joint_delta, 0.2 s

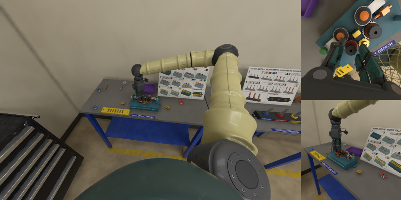R joints 109 60 59 111 -86 -74 -35, 685 -345 106, 0 0 -100, -99 13 0, 36. Torso joints 702. Base. Head -35 45. Camera 117 -48 703, 58 -40 -71, -57 -82 0

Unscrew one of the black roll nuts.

R503498496498503498759500 T499 B500500500
